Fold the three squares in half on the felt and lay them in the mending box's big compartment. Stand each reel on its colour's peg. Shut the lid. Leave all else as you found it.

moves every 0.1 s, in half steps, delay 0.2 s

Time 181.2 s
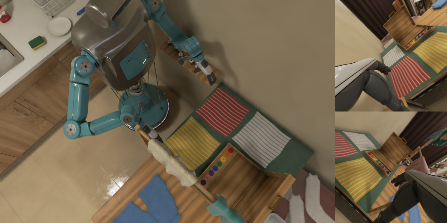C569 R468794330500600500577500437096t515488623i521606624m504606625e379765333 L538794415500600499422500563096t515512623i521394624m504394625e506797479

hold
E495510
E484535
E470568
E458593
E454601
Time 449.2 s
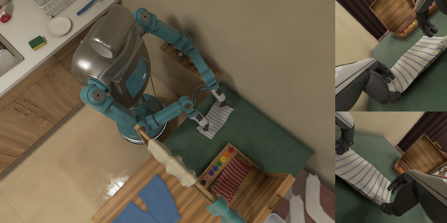C569 R536843360504600497575495434036t515521624i521572626m504572625e449801347 L563844396504600496425505566036t515479624i521428625m504428625e507797478

hold
R502512504t500501501 L500508504t500497500i500501500
R501522506501500502500t500500501i500499500m500499500 L499516507501500502500t501493499i500504499m500502499
R500524504t500501500 L499518507t500498500i500501500m500501500
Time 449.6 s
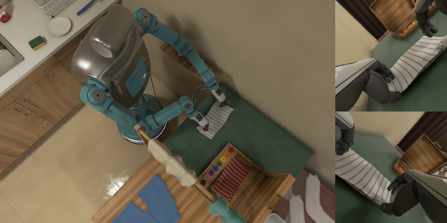C569 R536843360504600497575495434036t515521624i521572626m504572625e449801348 L563845397504600496425505566036t515479624i521428625m504428625e506797477

R502520504501500502500 L497516503501500502500t500494499i500504500m500502500
R501518502e501498497 L498514501t500501500i500499500m500499500
R500514500 L500512500t500502500i500499500m500501500
R499512498 L501510502t500504501
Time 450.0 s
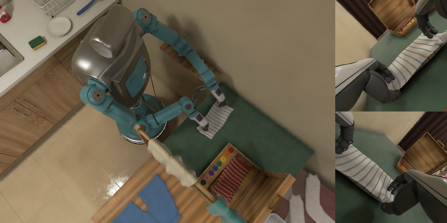C569 R536848361503600497575496434034t515522624i521571626m504572625e449801349 L563848398503600497425504566028t515473624i521431625m504429625e506798478

R500510500 L500510500
R500508500 L500508500
R500506500499500498500 L500506500499500498500
hold
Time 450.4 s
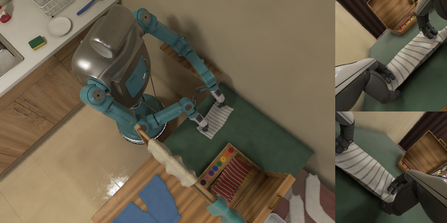C569 R536850361503600497575496434034t515522624i521571626m504572625e449801349 L563850398503600497425504566032t515477624i521430625m504430625e505799477

hold
Rt501500500
hold
Rt501501500i500498500m500498500 Lt500498500i500502501m500501501
Rt501503499i500497499 Lt500495499i500501500m501500500
Rt501508499i500494499m500497499 Lt501491498i500504499m500502499
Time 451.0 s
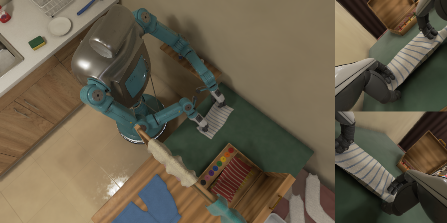C569 R536851361503600497575495434034t515522624i521571626m504571625e449801349 L563850398503600497425504566032t515477624i521430625m504430625e505799477

Rt501513498i500492498m500496499 Lt501485497i500507498m500504499
R500502500t501513497i500491498m500495498 Lt501485497i500508498m500505499
Rt501510498i500493499m500495499 L500504500t501489497
R500500500t499491502i500506502m500502501 Lt500495499m500503500
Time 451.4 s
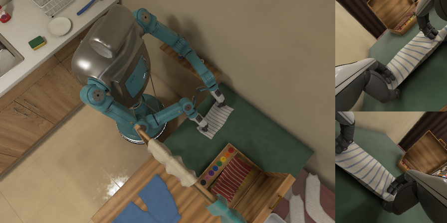C569 R536851361503600497575495434016t516534622i521562624m504567624e449801349 L563851398503600497425504566014t516464622i521437624m504434624e505799477

Lt500502501i500500501m500501500
Rt499491502i500506501m500502501 Lt500504502i500498501
Rt500496501i500501500 Lt500506502m500500501
Rt500499501i500498500m500498500 Lt499507502i500497501
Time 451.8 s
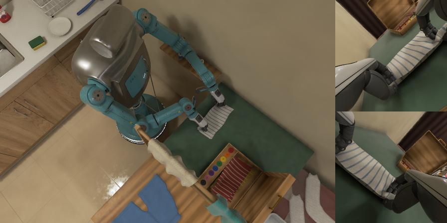C569 R536851361503600497575495434024t515528624i521567625m504568625e449801349 L563851398503600497425505566010t516462622i521439624m504435624e505799477

Rt500502500i500498500m500499500 Lt499508502i500497501
Rt501507499i500495499m500498500 Lt499506502i500499501m500501501
Rt501513497i500492498m500496499 Lt500501500m500499500
Rt501514496i500491497m500495498 Lt500496499i500503499m500501499
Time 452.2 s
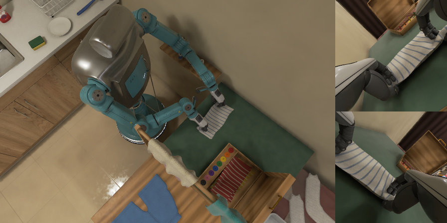C569 R536851361503600497575495434020t515530624i521565625m504566625e449801349 L563851398504600497425505566015t516466623i521436625m504436625e505799477

Ri500494499 Lt500494499i500504499m500502499
Ri500497499m500497499 Lt500493499i500504499
Rt500503499i500497499 Lt501490497i500506498m500503499
Lm500503499
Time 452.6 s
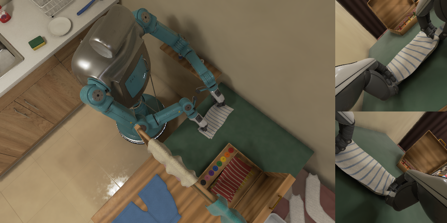C569 R536851361503600497575495434002t516542620i521557623m504561623e449801349 L563851398503600497425505566007t516461622i521440624m504437624e505799477

Rt500502500i500498500 Lt500496499i500503499m500502500
Rt500501500i499499500 Lt500499500i500501500
Rt500499501m500500501 Lt500501501i500500501
Rt500498501i500500501 Lt500503501i500499501m500500501
Rt500496502i500501501 Lt499504501i500498501
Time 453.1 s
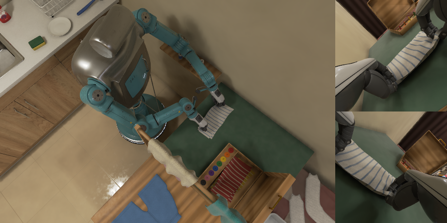C569 R536851361503600497575495434002t516541622i520557624m504560624e449801349 L563851398503600497425505566003t516459622i521442624m504439624e505799477

hold
Rm500500501 Lt499503501
Rt500498501i500502501 Li500498501
Rt500498501 Lt500503501m500499501
Li500498501
Lt500503501
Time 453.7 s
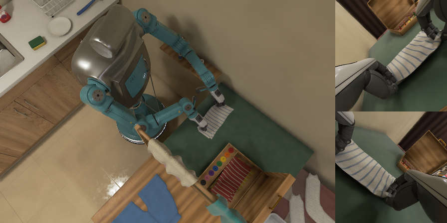C569 R536851361503600497575495434008t515537624i521559625m504560625e449801349 L563851398503600497425505566008t515462623i521441625m504439625e505799477

hold
Lt500500501i500499500
Rt500498500 Lt500496499i500502499m500501499
Lt501493498i500504498m500503499
Rt500497501 Li500504499
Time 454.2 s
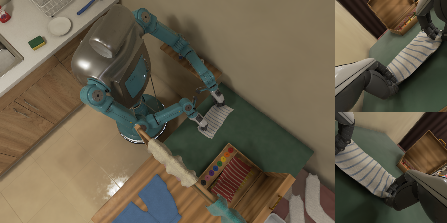C569 R536851361503600497575495434008t515537624i521559625m504560625e449801349 L563851398503600497425505566007t515462624i521440625m504439625e505799477

Rt500500501i501498500m500497500 Lt501494498i500503499
Rt500501500m500499500 Lt501491497i500505499m500503499
Rt501508498i500494498m500497499 Lm500503499
Rt501514495i499490496m501495498 Lt500491497i499505498
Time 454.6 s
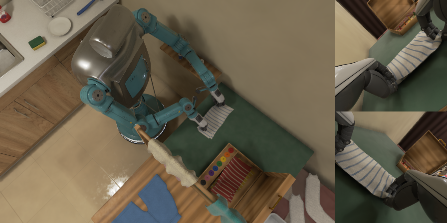C569 R536851361503600497575495434007t515537624i521558625m504559625e449801349 L563851398503600497425505566001t516458622i521443624m504441624e505799477

Li499506498m500503499
hold
hold
Rt501510496 Lt500491497
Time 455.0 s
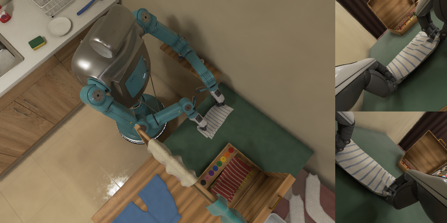C569 R536851361503600497575495434000t515541623i521555624m505555624e449801349 L563851398503600497425505566000t516457623i521443624m504442624e505799477

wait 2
R502492499500498500500 L504494498i500507498m500503500
R505484496 L505486496
R506478493 L507478492t500491496m500503499
R506476493500498500500 L507474490t500490496i499508497m500503499
R507472490 L507472490
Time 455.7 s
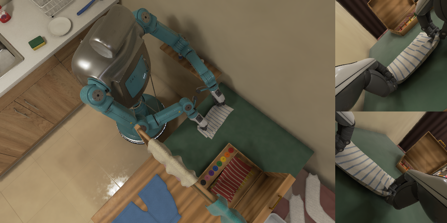C569 R537848361503600497575495434000t515542622i521555624m505555624e449801348 L564848397503600497425505566000t516457623i521443625m504444624e506798477

R508470490499498498500 L508470490499500498500
R508468490497498497500 L511468486496500495500
R509464487495500494500 L511464486495500494500
R512458484494500492500 L512458484494500492500
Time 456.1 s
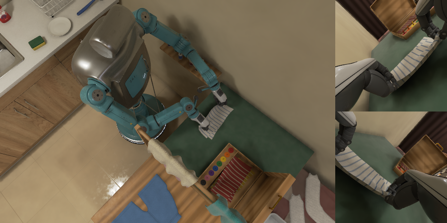C569 R538842359505600496576494436000t515542622i521555624m505555624e450799346 L565842395505600496425507566000t516457622i520443624m504445624e508796475

R513454481495498494500 L515454480492498493500
R515454480493498494500 L517452479492498493500
R518454481492500493500 L519454478494500492500
R518456481494500492500 L520456480494500492500
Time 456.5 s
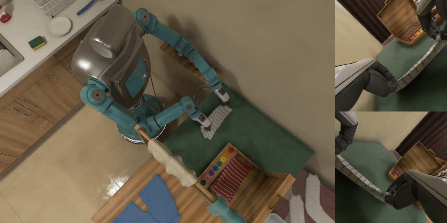C569 R541832354510599491576487437000t515542622i521555624m505555624e451797343 L569832390510599491425514565000t516457622i520443624m504445624e509794474

R515460480495498494500e508482483 L518460481492498493500
R515464480495498494500e508482483 L517464479492498493500
R516468482495500494500 L517468479494500492500
R516470482495500494500 L517472479494500492500
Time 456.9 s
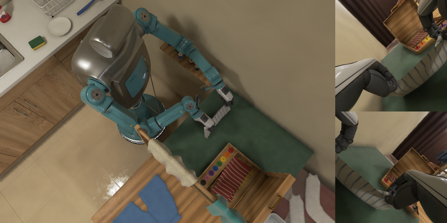C569 R545823350515598487576480438000t515542622i521555624m505555624e453793340 L573823386516598486426522563000t516457622i520443624m504445624e511792471

R515472480495500494500 L518472481494500492500
R515474480495500494500 L517472479494500492500
R515474480495500494500 L515476480495500494500
R517478479495500494500 L517478479493500494500
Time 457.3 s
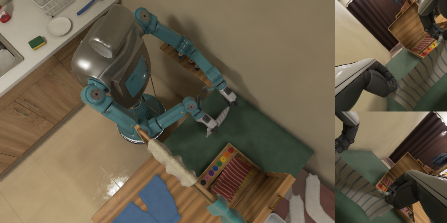C569 R549816345521596483575473439000t515542622i521555624m505555624e455791339 L577817381522596481427529562000t515457622i520443624m504445624e512790467

R516482482495500494500 L518480481494500492500
R508488490 L510488489
R503496497
hold
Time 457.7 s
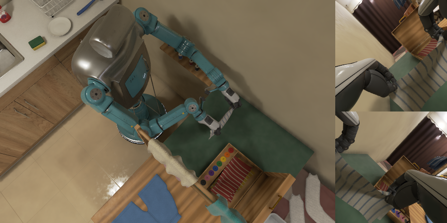C569 R552813342524595480574469440000t515542622i521555624m505555624e456789338 L580813377526594478429534561000t515457622i520443624m504445624e513788464

hold
hold
hold
hold
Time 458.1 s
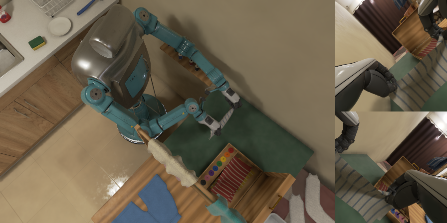C569 R552813342524595480574469440000t515542622i521555624m505555624e456789338 L580813377526594478429534561000t515457622i520443624m504445624e513788464

hold
hold
hold
hold
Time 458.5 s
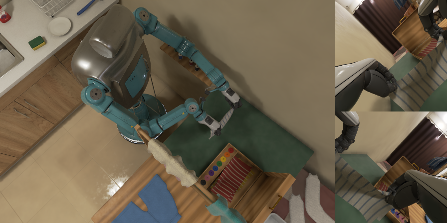C569 R552813342524595481574469440000t515542622i521555624m505555624e456789338 L580813378526594478429534561000t515457622i520443624m504445624e513788464

hold
hold
hold
hold
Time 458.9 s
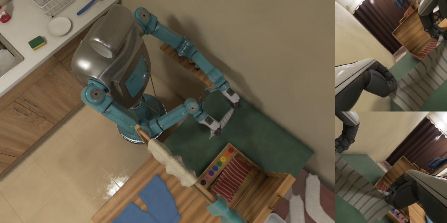C569 R552813342524595481574469440000t515542622i521555624m505555624e456789338 L580813378526594478429534561000t515457622i520443624m504445624e513788464

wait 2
B501501498
B502507487
B503516470
L501502502498500501500 B505524454
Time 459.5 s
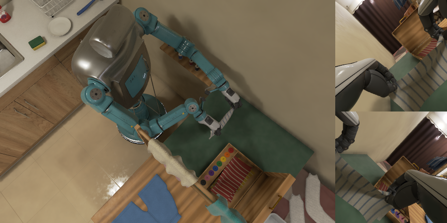C569 R552813341524595480573469439000t515542622i521555624m505555624e455789338 L580813377526594478429534562000t515457622i520443624m504445624e514788464

B506529444
B507531440
B507530442
B505525451
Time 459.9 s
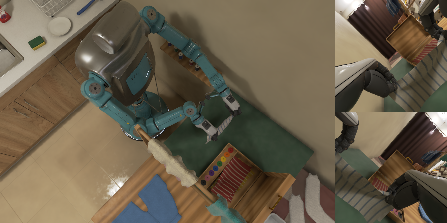C569 R544813331521595477563469429000t515542622i521555624m505555624e448789342 L578813362522594474439534571000t515457622i520443624m504445624e526788457

B503517466
L499498498 B502507484
hold
hold
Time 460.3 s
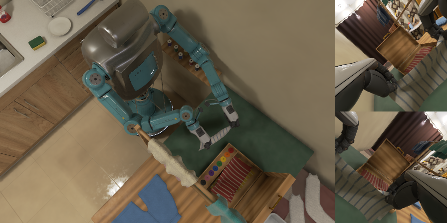C569 R537813323517595475553469421000t515542622i521555624m505555624e443789346 L574813349518594471449534579000t515457622i520443624m504445624e534788451

hold
hold
hold
hold
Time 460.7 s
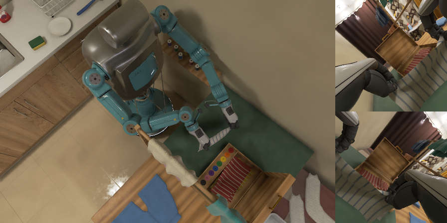C569 R536813323517595475554469421000t515542622i521555624m505555624e443789346 L574813349518594471448534579000t515457622i520443624m504445624e533788451

hold
hold
hold
hold
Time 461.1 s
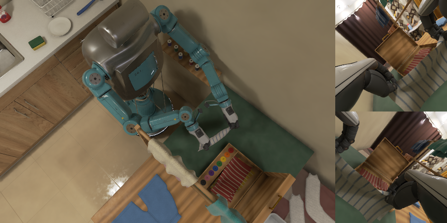C569 R537813323517595475554469421000t515542622i521555624m505555624e443789346 L574813349518594471448534579000t515457622i520443624m504445624e533788451

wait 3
R507496481497500497500 L500496487497498497500
R514492461495500497500 L499492474493496495500
R517490452493500495500 L500490469492496494500
R516490454492500494500 L501490470492496494500
R516490454492500494500 L501490470492496494500
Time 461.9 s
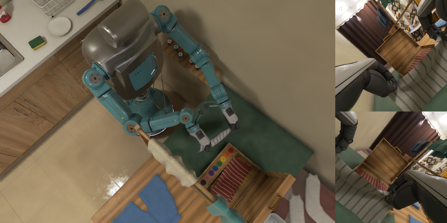C569 R539812316519594472553466422000t515542622i521555624m505555624e444787345 L574812344522592468448538576000t515457622i520443624m504445624e532788448

R516490454493498495500 L501490470493494495500
R518490456493498495500 L500490469493494495500
R516490454492500494500 L501492470492496494500
R518490456492500494500 L501490470492496494500
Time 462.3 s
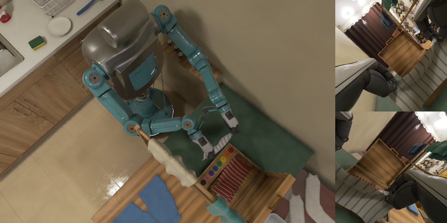C569 R543810306523592467552460425000t515542622i521555624m505555624e446784343 L574810338526590464446544572000t515457622i520443624m504445624e529787442

R516490454492500494500 L501490470492496494500
R516492454493500495500 L501490470494496492500
R518492453493498495500 L499492472492496494500
R518490456492498494500 L500490469492494494500e488484474
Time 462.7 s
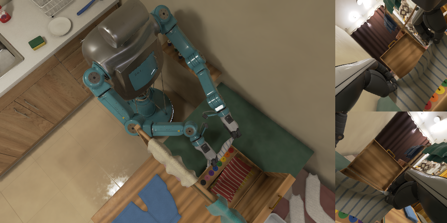C569 R546808297526589462550454427000t515542622i521555624m505555624e448780343 L574808332531587461447550568000t515457622i520443624m504445624e526785436

R515490459492500494500 L502492472492494494500e495478475
R509494474 L501494483
hold
hold
